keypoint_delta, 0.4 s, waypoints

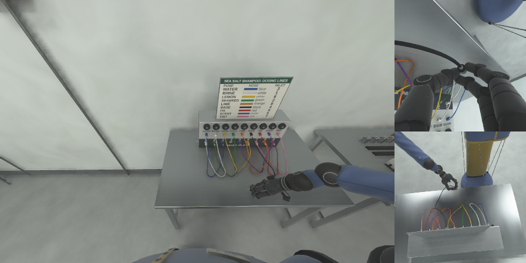R 327 760 329, -43 87 26, -75 -18 -64, 0, tips 0 -12 175, 15 19 178, -15 -2 173. Base. Camera 1745, 0 68 73, 100 1 0

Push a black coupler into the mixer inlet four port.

R492489531522477559515476572t500520490i500472488m500491495 B500500500
